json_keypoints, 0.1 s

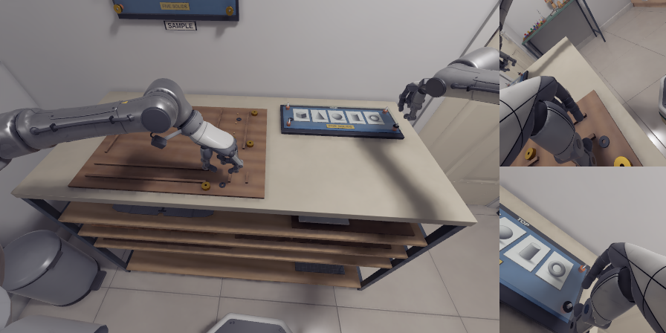R 817 -448 85, 0 0 -100, 100 3 0, 14, tips 16 29 122, 18 72 124, 7 47 80, -11 44 71. L 511 125 66, 0 0 -100, -1 100 0, 17, tips 16 -28 122, 17 -74 124, 7 -47 80, -11 -43 71. Base. Camera 134 8 519, 66 7 -75, 11 -99 0
{"right": {"points": [816.6, -448.7, 204.9, 800.0, -448.7, 84.9, 833.6, -447.7, 84.9], "thumb": [16.2, 29.5, 122.2], "index": [17.6, 71.8, 123.9], "middle": [6.9, 46.9, 79.8], "ring": [-10.7, 43.6, 71.2]}, "left": {"points": [510.3, 125.2, 185.5, 510.3, 143.0, 65.4, 510.8, 106.4, 65.6], "thumb": [16.0, -27.8, 122.1], "index": [17.5, -73.7, 123.9], "middle": [7.0, -47.4, 80.0], "ring": [-10.7, -43.3, 71.3]}, "base": [0.0, 0.0, 0.000]}

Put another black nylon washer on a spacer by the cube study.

{"right": {"points": [816.9, -448.8, 204.7, 800.2, -448.7, 84.7, 833.8, -447.7, 84.7], "thumb": [16.2, 30.0, 122.2], "index": [17.6, 71.1, 123.8], "middle": [6.9, 47.0, 80.0], "ring": [-10.7, 43.6, 71.3]}, "left": {"points": [503.3, 130.1, 165.7, 503.3, 148.0, 45.7, 502.3, 111.4, 45.8], "thumb": [16.2, -27.6, 122.1], "index": [17.2, -73.1, 123.9], "middle": [7.0, -47.5, 80.1], "ring": [-10.6, -43.4, 70.9]}, "base": [0.0, 0.1, 0.000]}
